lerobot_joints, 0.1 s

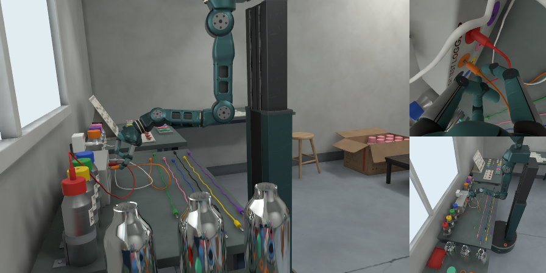R joints 12 -6 102 30 -32 163, 506 -15 97, 46 22 -86, -89 14 -44, 27, tips 0 30 107, 16 9 153, -15 9 152. Torso joints 763. Base. Camera 497 1277 447, -25 -95 -20, -96 26 -5
{"j1.pos": 12.3, "j2.pos": -6.0, "j3.pos": 101.5, "j4.pos": 30.3, "j5.pos": -32.5, "j6.pos": 163.3, "grip.pos": 18, "thumb_x.pos": 0.0, "thumb_y.pos": 29.6, "thumb_z.pos": 106.8, "index_x.pos": 15.5, "index_y.pos": 9.0, "index_z.pos": 152.8, "middle_x.pos": -15.5, "middle_y.pos": 8.9, "middle_z.pos": 152.1, "t1.pos": 763.4, "forward.pos": 0.0, "left.pos": 0.0, "turn_left.pos": 0.0}

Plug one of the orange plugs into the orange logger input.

{"j1.pos": 12.3, "j2.pos": -6.4, "j3.pos": 101.6, "j4.pos": 30.6, "j5.pos": -32.2, "j6.pos": 163.0, "grip.pos": 18, "thumb_x.pos": 0.0, "thumb_y.pos": 29.4, "thumb_z.pos": 106.1, "index_x.pos": 15.0, "index_y.pos": 9.3, "index_z.pos": 152.9, "middle_x.pos": -15.5, "middle_y.pos": 8.7, "middle_z.pos": 152.1, "t1.pos": 763.4, "forward.pos": 0.0, "left.pos": 0.0, "turn_left.pos": 0.0}
